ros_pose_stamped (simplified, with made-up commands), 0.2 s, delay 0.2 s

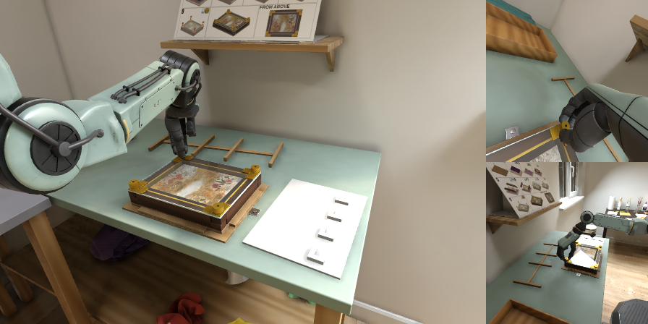R 547 412 71, 0 0 -100, 42 91 0, 10, tips 17 42 147, 32 70 149, 8 72 149, -13 52 67. Base. Camera 242 -281 411, 53 71 -46, 79 -61 -3
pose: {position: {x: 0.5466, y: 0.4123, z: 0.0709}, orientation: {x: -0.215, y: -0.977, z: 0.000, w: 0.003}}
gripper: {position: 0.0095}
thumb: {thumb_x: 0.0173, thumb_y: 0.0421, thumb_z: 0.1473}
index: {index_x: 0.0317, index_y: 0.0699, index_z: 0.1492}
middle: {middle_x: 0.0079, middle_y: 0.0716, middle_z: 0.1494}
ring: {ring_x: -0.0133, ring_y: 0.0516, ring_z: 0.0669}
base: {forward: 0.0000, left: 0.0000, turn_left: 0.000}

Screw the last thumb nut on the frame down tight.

pose: {position: {x: 0.5478, y: 0.4136, z: 0.0718}, orientation: {x: -0.335, y: -0.942, z: -0.001, w: -0.002}}
gripper: {position: 0.0002}
thumb: {thumb_x: 0.0253, thumb_y: 0.0619, thumb_z: 0.1404}
index: {index_x: 0.0287, index_y: 0.0599, index_z: 0.1462}
middle: {middle_x: 0.0069, middle_y: 0.0596, middle_z: 0.1444}
ring: {ring_x: -0.0133, ring_y: 0.0516, ring_z: 0.0668}
base: {forward: 0.0002, left: 0.0000, turn_left: 0.000}
